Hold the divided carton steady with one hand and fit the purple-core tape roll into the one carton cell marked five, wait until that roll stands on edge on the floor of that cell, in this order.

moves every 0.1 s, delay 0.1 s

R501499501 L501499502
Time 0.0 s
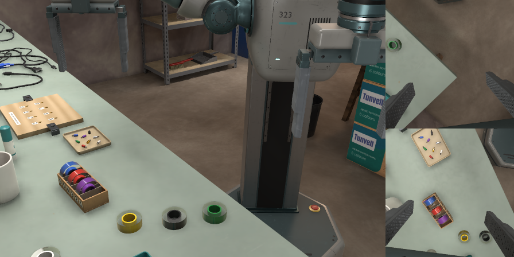C528 R445571456501600500600499497128e427507540 L560576389500600500600500497128e625528441

R499501502501504500500
R496505503503509500495
R492511504507518499500 L501499501
R487517505511528498496
R484523505514536496500
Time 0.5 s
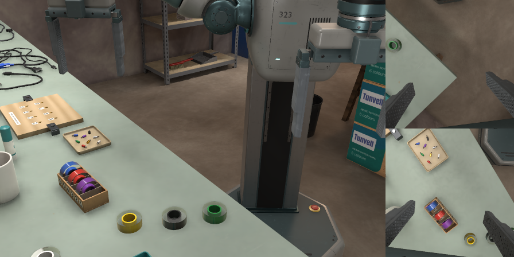C528 R443574457502600505599499483120e428506539 L560576389500600500600500497128e625528441

R483526506515541495496
R483528505515543492500
R484527504514544490496
R485528503513544488500
R486528501511544487496
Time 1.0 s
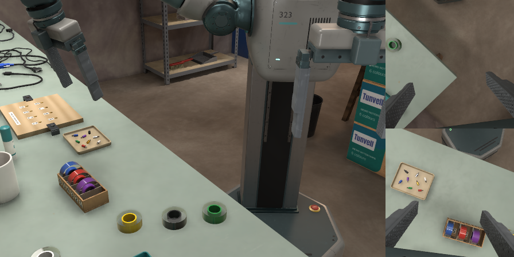C528 R435586459523595520570499428112e428507530 L560576389500600500600500497128e624528441

R487528499509544486500
R487528498507544485497
R488527496504542485500e480546516
R489525495502539485500e480552525
R491523494500535486496e484546528
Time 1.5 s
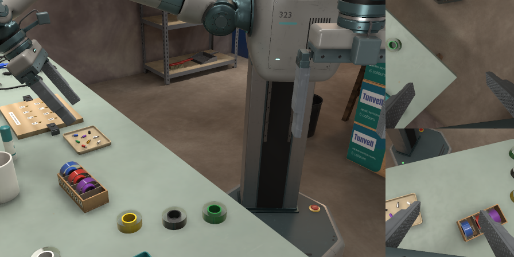C528 R429598457553585506511500401105e421522532 L560576389500600500600500497128e625528441

R493522493499533487500e489533525
R494521492498531488500e495516525
R495520492497529489496e498505521
R495516493496525491500e500496515
R496514495496520493500
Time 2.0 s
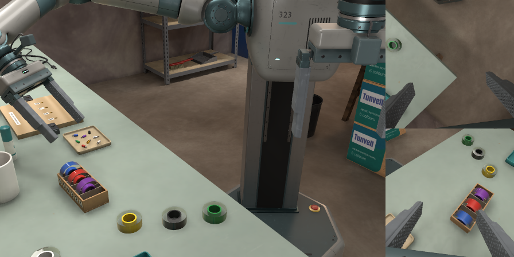C528 R425608454564572475463500407097e417534544 L560576389500600500600500497128e625528441

R497512495497517494500
R497511495497516495500e498510515
R497510495497516495497e497518521
R498510495496516495500e496523522
R500510495496515495500e497523522
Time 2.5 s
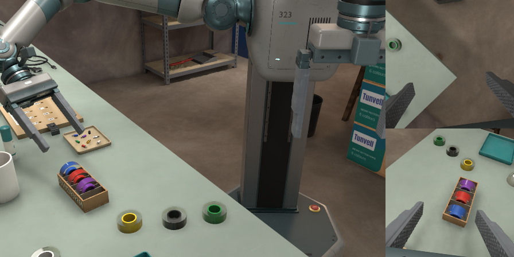C528 R423614451561565454440500420094e417534551 L560576389500600500600500497128e624528441

R501510494496515496500e498522522
R501510493496515496500e498523519
R501510494496513496500e499521517
R502510495e499517508
R503509496499504499500e499511501
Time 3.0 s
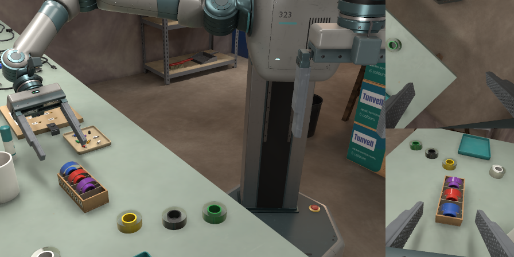C528 R423619448553558438424500435094e416543561 L560576389500600500600500497128e625528441

hold
hold
hold
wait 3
R501498502
R501497502
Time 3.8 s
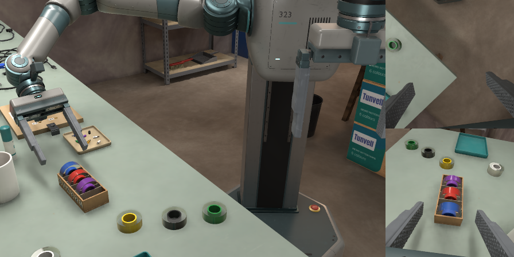C528 R423621447552558437423500436094e416545562 L560576389500600500600500497128e625528441

hold
hold
hold
R502504499500500500497
R504510496500500500496
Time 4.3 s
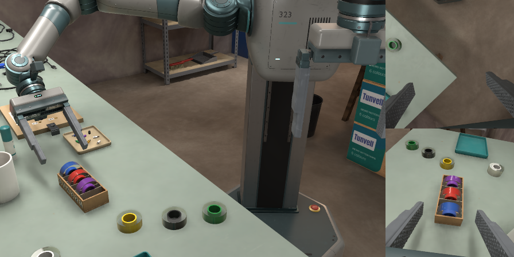C528 R423621447552558437423500436092e416545562 L560576389500600500600500497128e625528441

R507518492499500500497
R509523489e497518486
R511525489500500500497e497521486
R510523489e498518486
R509518491500500500497e498515487
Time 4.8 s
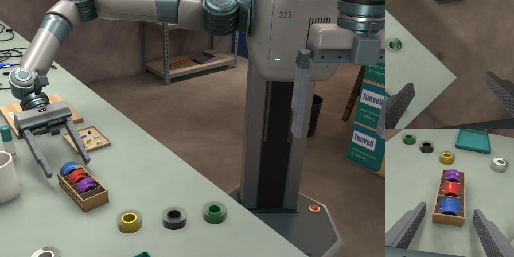C528 R426630443553557437423500436085e415550558 L560576389500600500600500497128e624528441

R507513494
R505506497500500501497
hold
hold
R501499501500500500497
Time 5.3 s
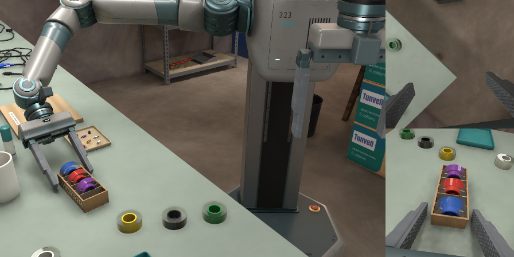C528 R428634441552558437423500436079e415553555 L560576389500600500600500497128e624528441

hold
R501499501499500500497
hold
R501498501500500500497
hold
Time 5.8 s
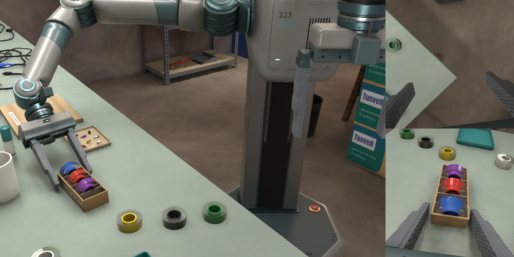C528 R428634441552557437423500436070e415554555 L560576389500600500600500497128e624528441

R501498500500500500497
R501499501
R501499501500500500497
hold
R500499501500500500497
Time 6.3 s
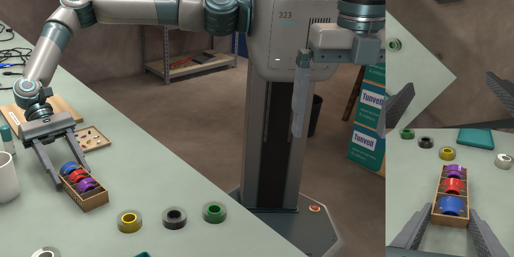C528 R428634441552557437423500436064e415554555 L560576389500600500600500497128e624528441

hold
R501499501500500500497
hold
hold
hold
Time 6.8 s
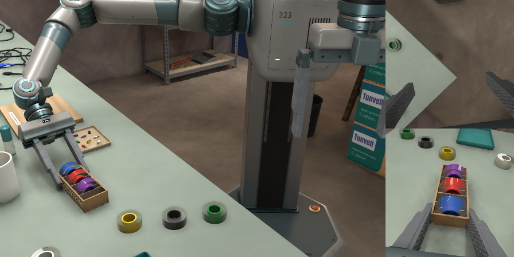C528 R428635441553557437423500436059e415554555 L560576389500600500600500497128e624528441

hold
R506498501500501500500 L496502507501494500500
R513497502500502500500 L488506513502487500491
R524497504500503500500 L475512524505475501500
R533498506499504500500 L465517532507466502494
R542498507499505500500e501497514 L457521538508458503500
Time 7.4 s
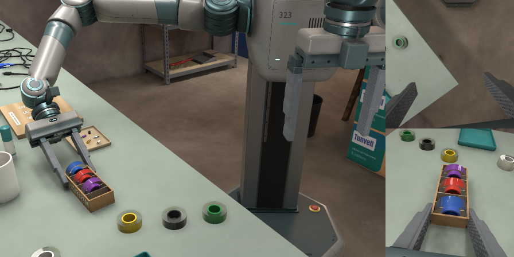C528 R433634441551557436421500438059e415553557 L554579394499600504599500517113e622530441

R548499507500506500500e501500514 L453523541508455504493
R551498507500506500500e501502512 L451525541508453506500
R552498507500506500500e501501505 L450525540508453507493
R550498507500506500500 L451525537507454508500
R548498507500506500500 L453523535505457509494
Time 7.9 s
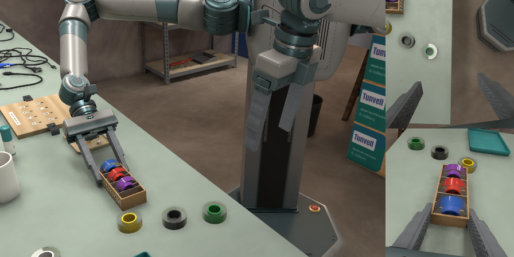C528 R454635444544558431416500446060e416551562 L534589411487599511566500575099e618537440

R539498506499504500500 L462519528504464508500
R530498504499503500500 L473514520502474506500
R521498503 L481510514502481505500
R518498501500502500500 L484508511501485504500
R517498502 L486508510501486504500
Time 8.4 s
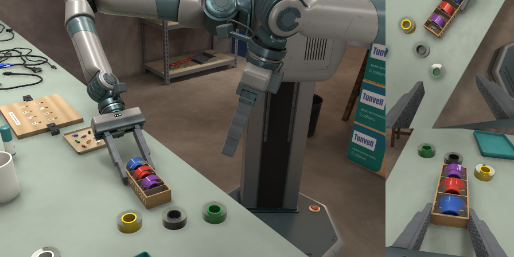C528 R467635445540557429413499451060e416546558 L519597421474596507526500597093e618543440

R517497502500502499500e500489484 L486508510500486504500
R518497502e501491481 L485508511500485504493
R523497502499502500500e500492480 L478513514500479505500
R528498503499503500500e500496478 L471520517500472506500
R530499504499503500500 L465526519499466507494
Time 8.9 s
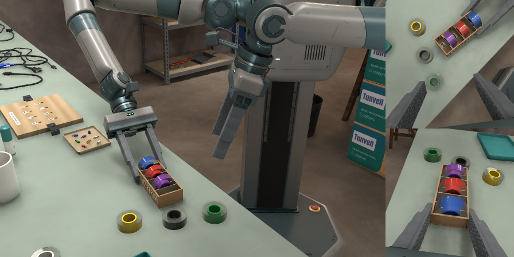C528 R475634446538557427412500453060e416540551 L512602425468595500500500600086e618544439

R525500504500503500500 L464530517498463508500
R518500503500502500500 L468530513498468507500
R510500502 L477526508499480505500
L487518504
R503499501
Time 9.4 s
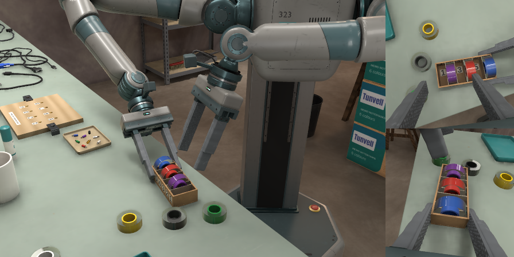C528 R483635447535557426410500457060e416541544 L498615431464592483458500591080e608548442

hold
hold
hold
hold
hold
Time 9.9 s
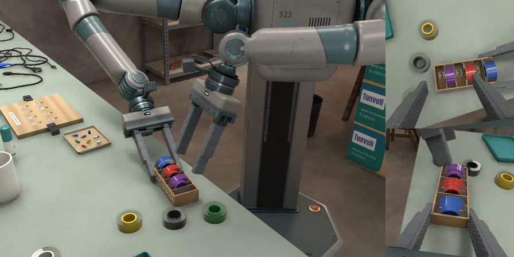C528 R484635447535557426410500457060e416541544 L497616431463591483457500590080e607549442

hold
L501498501
L502498502
hold
hold
hold
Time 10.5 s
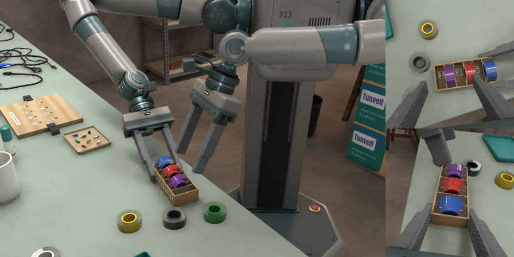C528 R484635447535557426410500457060e416541544 L497616431463591483457500590080e607549442

L500502501500499500487
L499507500500499500462
L498513500
L497517499500499500482
L496518498
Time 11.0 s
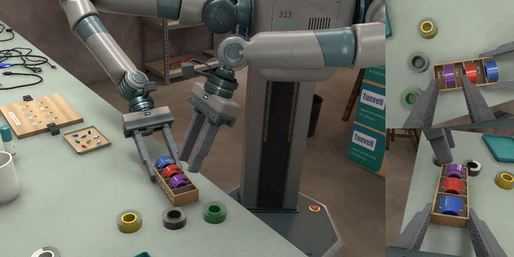C528 R484635447535557426410500457060e416541544 L497619431463591482456500590029e607551442

L495516498
L496513499
L497509499
hold
hold
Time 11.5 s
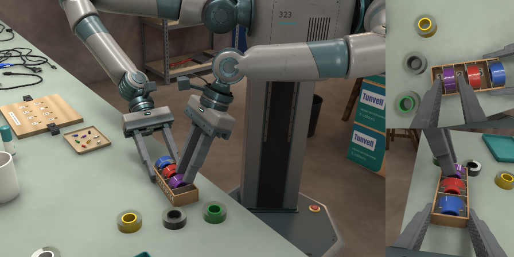C528 R484635447535557426410500457060e416541544 L495625430464591482456500590029e604555443

hold
L501499501500500500495
hold
L501499501500500500497
hold
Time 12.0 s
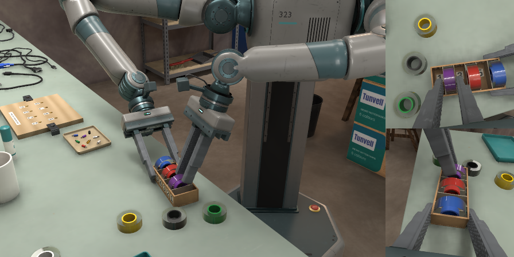C528 R484635447535557426410500457060e416541544 L494626430464591482456500590021e604555443

L501499501499500500496
hold
hold
hold
L501495501500500500492
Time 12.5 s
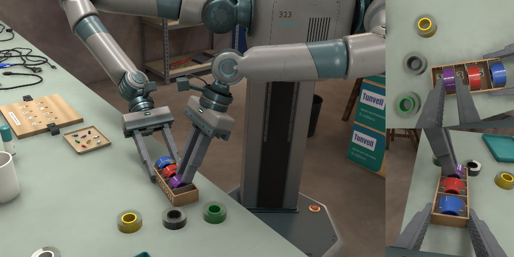C528 R484635447535557426410500457060e416541544 L494626430464591482456500590019e604555443

L501489501
L501480501
L501473501500500500504
L500466503
L499464506
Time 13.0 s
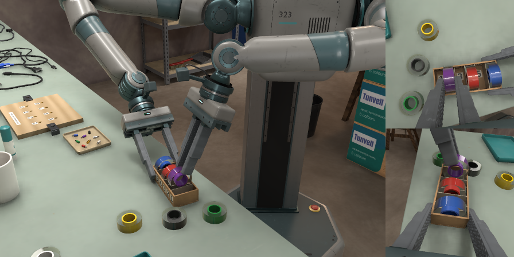C528 R484635447535557426410500457060e416541544 L495619430464591482456500590018e604552443

L494468515
L489477524
L485487531
L484495533
L487502528500501501500
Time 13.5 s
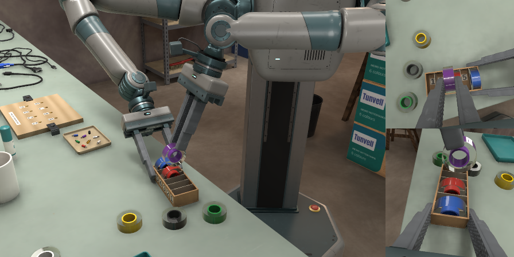C528 R484635447535557426410500457060e416541544 L490609438464592482456500590018e601545445

L492506520
L496509512
L499510505
L500512502
L501514501
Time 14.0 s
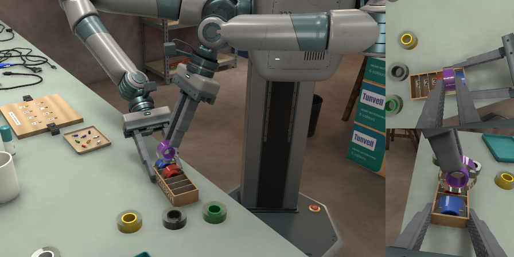C528 R484635447535557426410500457060e416541544 L487612445463591482456500590018e597546446

L501513501
L501510501
L501505501
hold
hold
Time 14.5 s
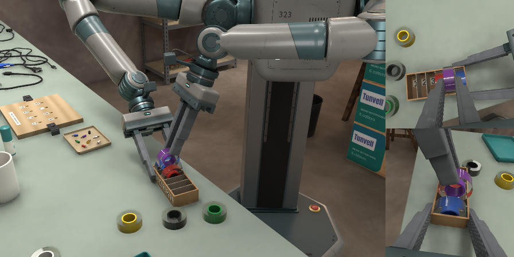C528 R484635447535557426410500457060e416541544 L487617445463591482457500590018e597549446

hold
L501500501
L501501501
L501503501
L501504501
L501504501
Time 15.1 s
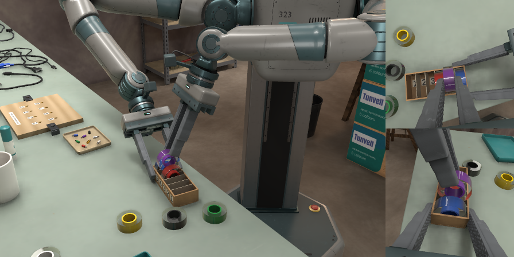C528 R484635447535557426410500457060e416541544 L487618445463591482456500590018e597549446

hold
L501501501
hold
hold
hold
L501502501
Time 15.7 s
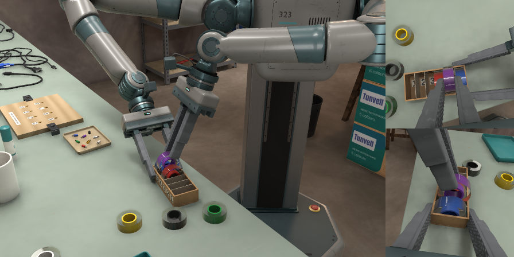C528 R484635447535557426410500457060e416541544 L487619445463591482456500590018e597550446

L501506501
L501509501
L501510501
L501508501
L501506501
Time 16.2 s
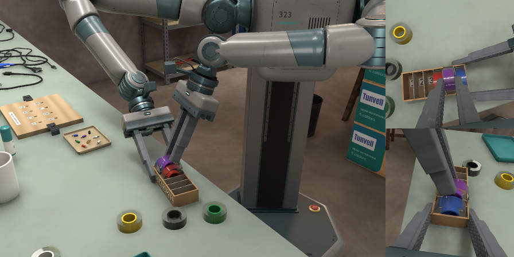C528 R484635447535557426410500457060e416541544 L487622445463591482456500590018e596552446

hold
hold
hold
L501499501500500500510
L501499501500500500507
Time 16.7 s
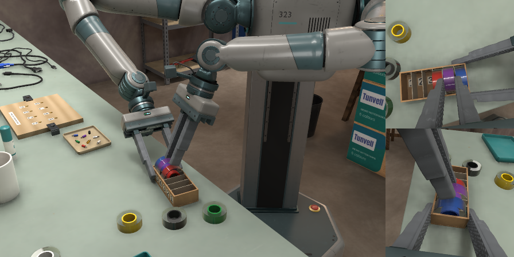C528 R484635447535557426410500457060e416541544 L487624445463591482456500590018e596553446

hold
hold
L501498501500500500510
L504493502
L507486503500500500527
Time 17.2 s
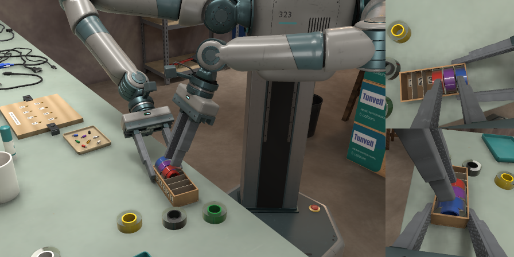C528 R484635447535557426410500457060e416541544 L487624445463591482456500590036e596553446

L512474503
L518465503500500500520
L524458501
L529458500500500500518
L532461497
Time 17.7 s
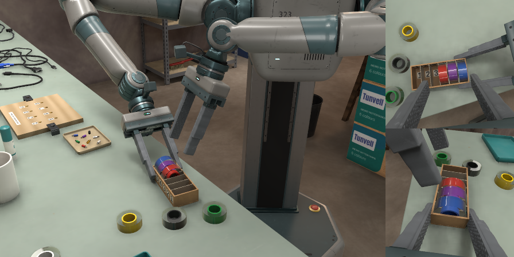C528 R484635447535557426410500457060e416541544 L494611445463591482456500590089e602546444

L534466496500500500508
L529474496e524481496
L523482497e518488497
L513490499e509493499
hold
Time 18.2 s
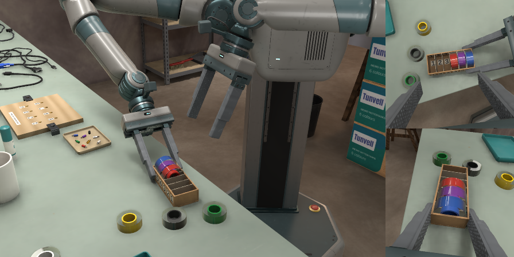C528 R484635447535557426410500457060e416541544 L506600443463591482456500590100e614537441

hold
hold
R495498500
R489498499500499500500
R482497498500498500500
R478498498500497500500e500496512
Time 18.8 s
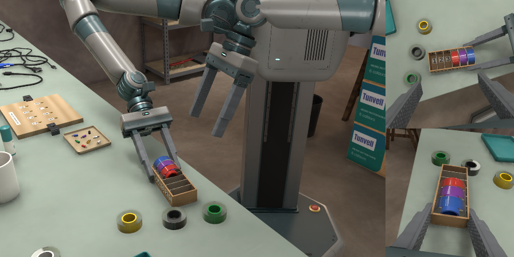C528 R482635447536557426410500456060e416540545 L507599443463591482456500590100e615536441

R476498499500497500500e500501516
R479499499500497500500e499506517
R484499499
R488499499
R489499500500499501500
